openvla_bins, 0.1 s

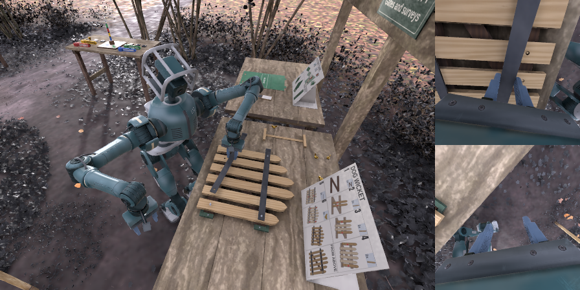R -271 306 808, -3 73 68, -70 47 -53, 64. L 79 63 1153, -1 73 68, -91 -28 29, 30. Base. Camera 922, 2 -73 -68

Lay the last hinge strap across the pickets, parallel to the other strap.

128 128 128 128 128 128 149 115 136 122 128 119 121 0 128 128 128
